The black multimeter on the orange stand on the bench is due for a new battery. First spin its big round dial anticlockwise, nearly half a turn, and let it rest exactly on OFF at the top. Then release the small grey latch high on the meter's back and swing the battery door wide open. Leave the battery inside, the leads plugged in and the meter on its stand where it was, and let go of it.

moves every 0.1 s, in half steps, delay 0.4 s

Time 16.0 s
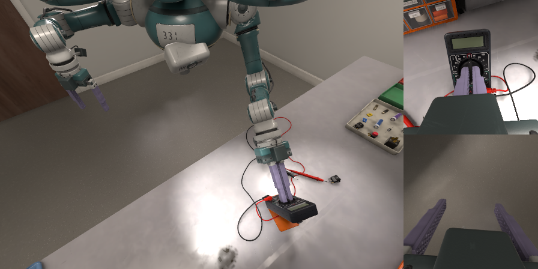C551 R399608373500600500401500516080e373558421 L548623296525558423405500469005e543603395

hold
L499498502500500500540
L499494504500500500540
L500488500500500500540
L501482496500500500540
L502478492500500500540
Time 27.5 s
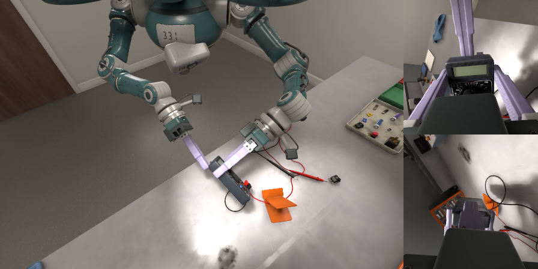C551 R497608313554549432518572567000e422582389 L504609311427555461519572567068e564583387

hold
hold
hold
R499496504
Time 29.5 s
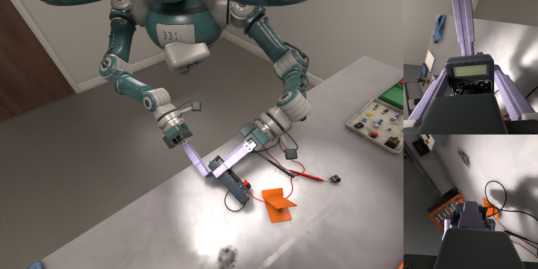C551 R497612309554549432518572567000e424582389 L504609311426555461519572567068e564583387

R511506490
R512504493
R510502494
hold
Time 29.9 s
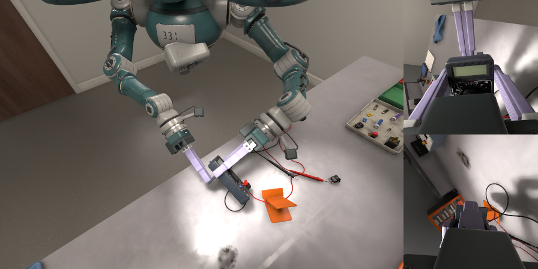C551 R498614306554549432518572567000e428581388 L504609311426555461519572567068e564583387

R500500500
R490494508
R478488519
R472482534501498498500
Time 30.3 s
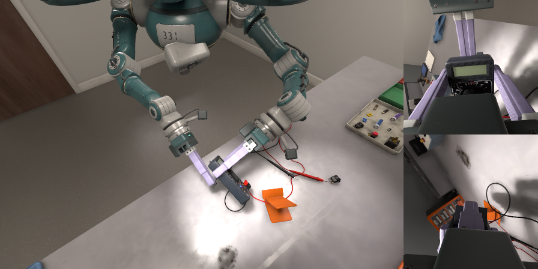C551 R501615305554550432518572567000e432580388 L504609311426555461519572567068e564583387

R474482545499496496500
R484484547500494494500
R495488544498492493500
R506492531498490493500
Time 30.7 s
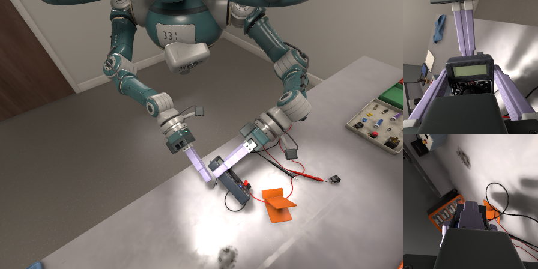C551 R498613308554549432518572567000e428581388 L504609311426555461519572567068e564583387

R514498518498492493500
R515500504500494494500
R513504497499496496500
R510504492
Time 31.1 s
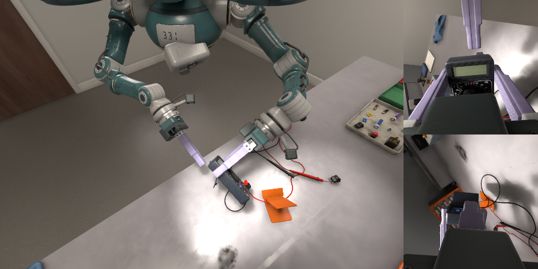C551 R495610318560546435518572567000e416586392 L504609311426555461519572567068e564583387

R508506492
hold
hold
R492496506
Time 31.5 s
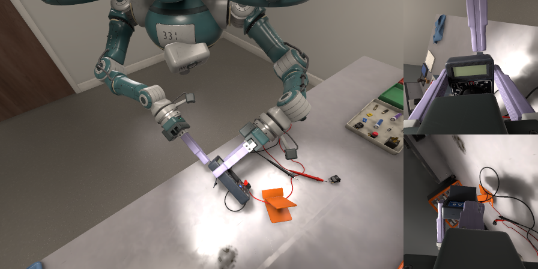C551 R498610318564543436519572567000e417586392 L504609311426555461519572567068e564583387

R484490512501502502500 L498498501
R487492509
hold
R500500500
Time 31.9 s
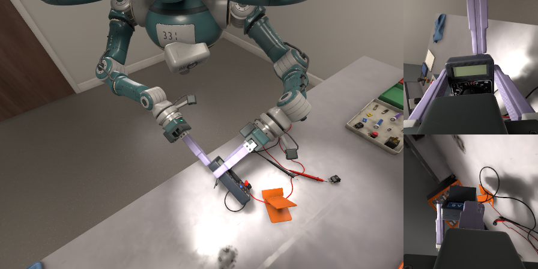C551 R498610317564543436519572567000e418586392 L504609311426555461519572567068e564583387

hold
R498500501 L502498499500498500500
R486498505499502502500 L512496493503488505500
R475496510499504504500 L524494488505478512500
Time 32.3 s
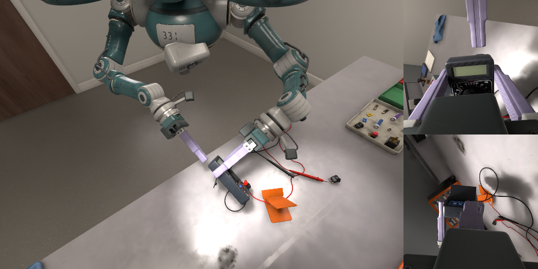C551 R496609319563544436518572567000e416586393 L504609311426555461519572567068e564583387

R465496514 L533494486509470515500
R463494515502502501500 L535492484508468517500
R468494512 L539490479508464517500
R479498509500500500500 L539492477510462519500
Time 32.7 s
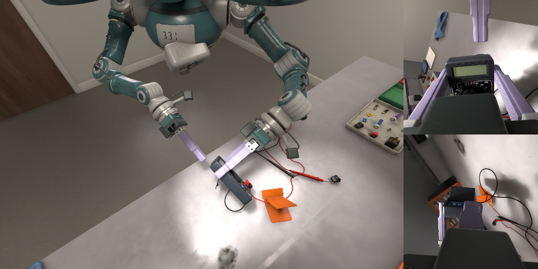C551 R494609320561545435518572567000e413586394 L506608310428553456510571570068e565583389

R488500505 L541492478511460520500
L543494478513458522500
L543494478511456521500
L543498478511456521500
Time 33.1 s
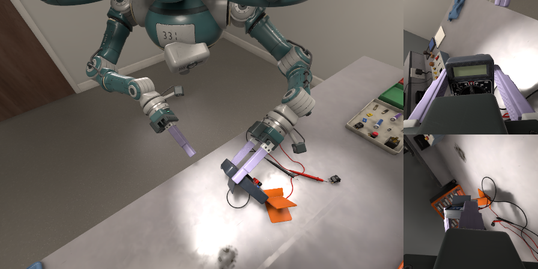C551 R487608323561545435519572567000e408586396 L513607306433548443486567573068e568583393

L541498478513456522500
L540500480513456522500
L540502481513456520500
L538502481511456521500
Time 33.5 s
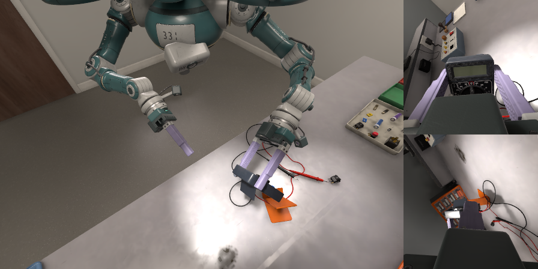C551 R486608323561545435519572567000e406587397 L522606302446544428454555569068e572583397

L538504481511456521500
L538506483513456522500
L537508485513456522500
L535510486511456521500
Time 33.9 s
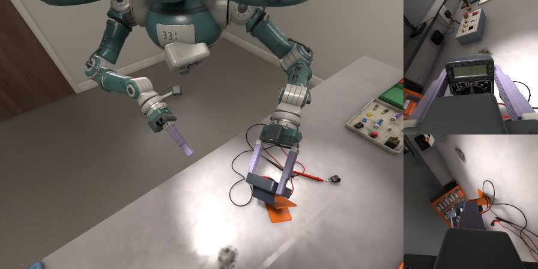C551 R486608323561545435519572567000e407587396 L532606297467545417423538551068e571586398

L532512488511456521500
L530512489513456522500
L527514491513456522500
L527516491511458520500
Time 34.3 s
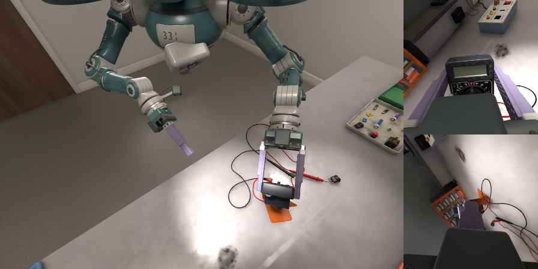C551 R486608323561545435519572567000e407587396 L539607294484548414407522529068e566590397

L521524491509470515500
L516532494504482507500
L509532498501492502500
L502526501
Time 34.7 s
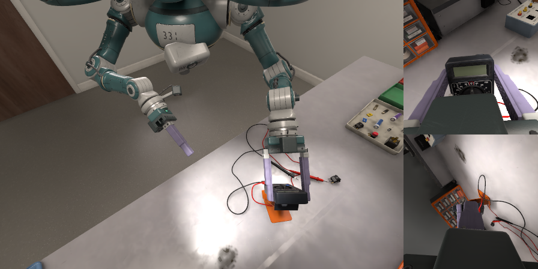C551 R486608323561545435519572567000e407587397 L545611292504555416400505499068e558595393

L500516500
L500508500
L500506500
L501504498502498501500
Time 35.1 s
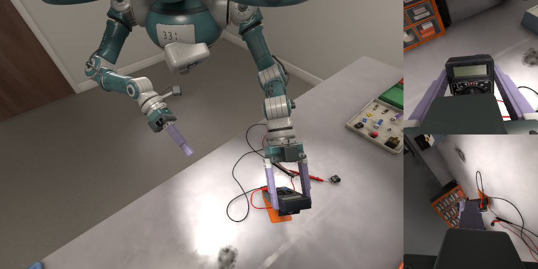C551 R486608323561545435519572567000e407587397 L548617291511558419401500487068e553596392

L506502493502492501500
L509502490500488500500
L509502488500486500500
L511502488500484500500
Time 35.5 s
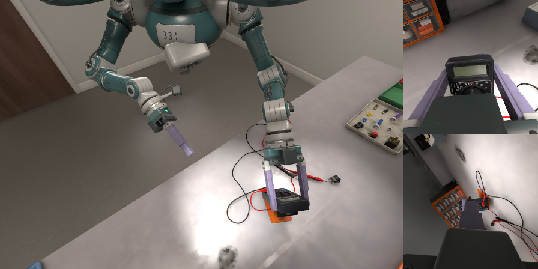C551 R486608323561545435519572567000e407587396 L548619291511558419401500487068e553597392

L511502488500482500500
L511502488500484500500
L506500493500490500500
hold
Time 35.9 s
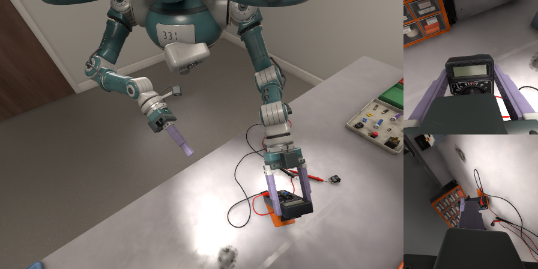C551 R486608323561545435519572567000e407587397 L550619288518558421402500478068e550597390

hold
L500500500500500500511
hold
hold
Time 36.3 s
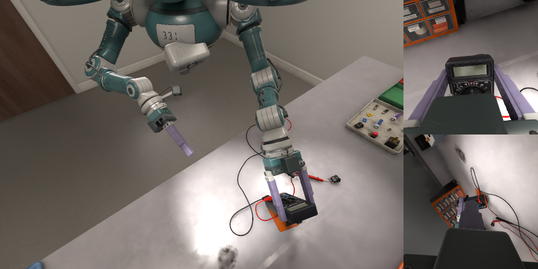C551 R486608323561545435519572567000e407587397 L551619287525558422405500469068e546596387

hold
hold
hold
L499500502
L497494510
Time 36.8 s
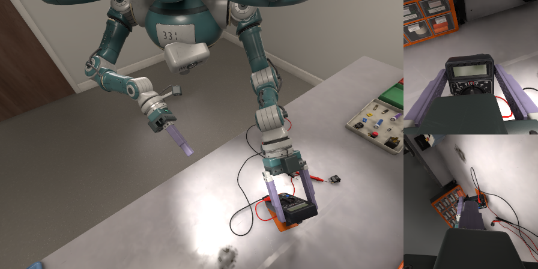C551 R486608323561545435519572567000e407587396 L551619287525558422405500469079e546596387

L495486519
L491476529
L488466536
L488456538
L488450538
